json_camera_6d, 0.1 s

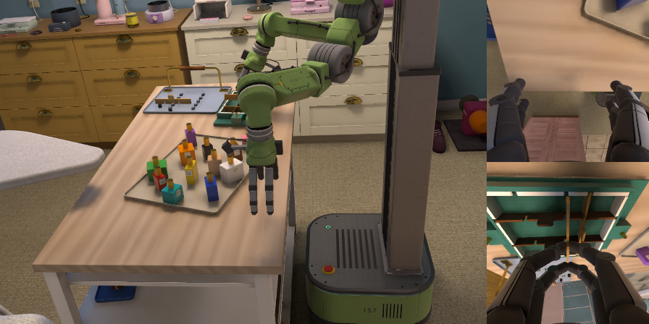R 0 -259 1829, -38 79 48, -21 43 -88, 0, tips 19 -6 146, 18 7 146, -18 4 145, -18 -5 145. L 53 70 1230, 10 86 49, 14 -50 85, 126, tips 18 74 147, 18 -74 147, -18 -74 147, -18 74 147. Base. Camera 768, -9 -86 -49
{"right": {"position": [0.000, -0.259, 1.829], "rotation": [0.903, 0.430, -0.003, -0.207, 0.429, -0.879], "gripper": 0.000, "thumb": [0.019, -0.006, 0.146], "index": [0.018, 0.007, 0.146], "middle": [-0.018, 0.004, 0.145], "ring": [-0.018, -0.005, 0.145]}, "left": {"position": [0.053, 0.070, 1.230], "rotation": [-0.986, 0.016, 0.167, 0.136, -0.504, 0.853], "gripper": 0.126, "thumb": [0.018, 0.074, 0.147], "index": [0.018, -0.074, 0.147], "middle": [-0.018, -0.074, 0.147], "ring": [-0.018, 0.074, 0.147]}, "base": [0.000, 0.000, 0.000]}

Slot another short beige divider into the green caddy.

{"right": {"position": [0.001, -0.257, 1.829], "rotation": [0.899, 0.438, 0.014, -0.220, 0.478, -0.851], "gripper": 0.000, "thumb": [0.019, 0.019, 0.130], "index": [0.018, -0.030, 0.121], "middle": [-0.018, -0.029, 0.122], "ring": [-0.018, 0.027, 0.123]}, "left": {"position": [0.053, 0.070, 1.230], "rotation": [-0.986, 0.016, 0.167, 0.136, -0.504, 0.853], "gripper": 0.126, "thumb": [0.018, 0.074, 0.147], "index": [0.018, -0.074, 0.147], "middle": [-0.018, -0.074, 0.147], "ring": [-0.018, 0.074, 0.147]}, "base": [0.000, 0.000, 0.000]}
